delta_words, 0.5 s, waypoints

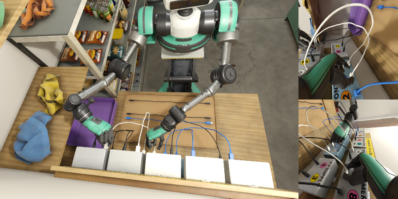R -280 662 105, -2 69 -72, 99 -7 -9, 3, tips 16 34 124, 16 59 125, 7 45 63, -10 43 55, -22 42 51. L -88 813 108, -8 70 -71, 100 4 -8, 16, tips 15 -25 124, 15 -69 126, 7 -43 74, -10 -40 66, -21 -39 60. Base. Camera 1034, -13 90 41, 99 14 0

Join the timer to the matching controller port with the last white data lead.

R left 1 down 3 near 13 tipaway 0 close 3t503536482i506465480m500500500r500499501l501499501 L up 1 away 2 tipaway 0t500500500i500500499m500500500r500500500l500500499 B500500500
